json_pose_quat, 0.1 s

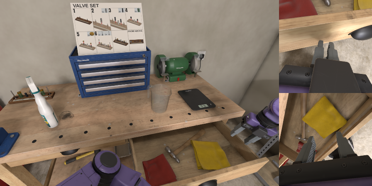R 574 -367 941, 10 25 -96, -36 -89 -27, 51. L 357 -138 771, 74 1 -67, 2 -100 0, 13. Base. Head 10 35. Camera 137 15 1436, 81 14 -57, 18 -98 0
{"right": {"position": [0.574, -0.367, 0.941], "rotation": [0.135, -0.972, 0.190, -0.027], "gripper": 0.051}, "left": {"position": [0.357, -0.138, 0.771], "rotation": [0.002, -0.913, -0.009, -0.408], "gripper": 0.013}, "base": [0.000, 0.000, 0.000], "head": [0.176, 0.609]}

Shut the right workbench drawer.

{"left": {"position": [0.362, -0.135, 0.770], "rotation": [0.003, -0.911, -0.008, -0.413]}}
